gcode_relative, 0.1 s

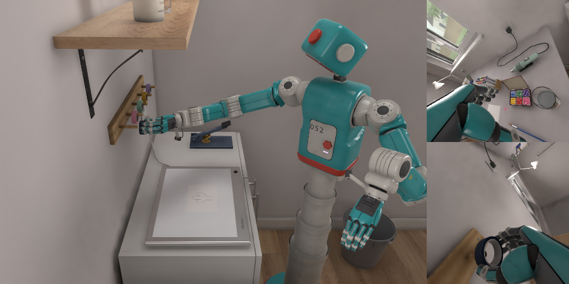R 500 -360 1118, 71 -70 0, 70 71 13, 37, tips 10 8 82, 14 55 82, 2 55 83, -8 50 80, -18 51 72. L 413 250 1053, 0 0 -100, -100 0 0, 63, tips 10 8 81, 14 -69 82, 3 -70 83, -8 -70 80, -19 -69 68. Camera 982 387 1545, -63 -61 -48, -70 72 1

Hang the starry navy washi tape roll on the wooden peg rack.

T1 G91 G1 X5.4 Y-5.5 Z0.1 A0.0 B0.0 C0.0 S22.5
